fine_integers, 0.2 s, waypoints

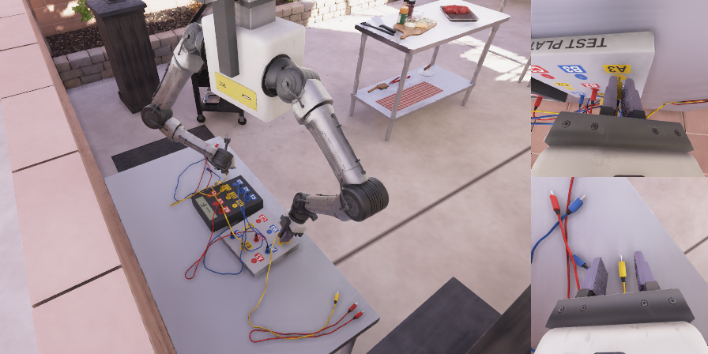R 23 -198 53, -43 -48 -77, -75 66 0, 44. L 140 287 62, 42 -19 -89, 40 92 -1, 11. Base. Camera 768 846 1163, -50 -53 -68, -71 70 -2
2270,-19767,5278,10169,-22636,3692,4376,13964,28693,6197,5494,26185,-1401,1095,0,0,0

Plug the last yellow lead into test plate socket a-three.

2261,-19799,5305,10149,-22638,3679,4376,13896,28759,5499,5498,26227,-1387,9,4,-2,-4
